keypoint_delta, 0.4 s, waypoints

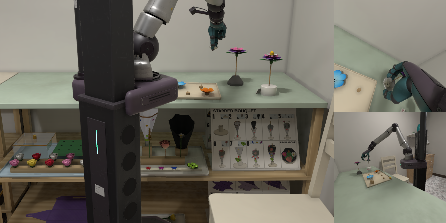R 213 256 1732, 1 100 8, 21 -8 97, 34, tips 15 22 124, 24 71 125, 6 72 125, -10 40 63, -21 39 57. Base. Camera 1243, 0 31 95, 100 -1 0

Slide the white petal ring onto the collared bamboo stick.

R629471578493500509524500487t500503499i500499500m500499500r500500500l500500501 B500500500
